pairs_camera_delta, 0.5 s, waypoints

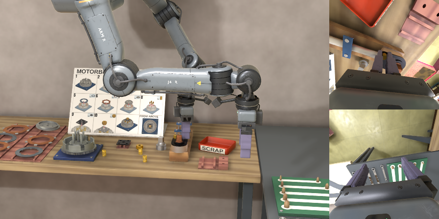R 236 112 1550, 0 96 29, 11 -29 95, 94. L 82 99 2045, 0 96 29, 8 29 -95, 14. Base. Camera 775, 0 -96 -29

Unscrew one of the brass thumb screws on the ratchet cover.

R: position x=-1 y=+0 z=+1 | L: position x=-2 y=+0 z=+0 rotation rx=+0.1 ry=-60.2 rz=-18.3 grip=-14 | base forward=+0 left=+0 turn_left=+0.0
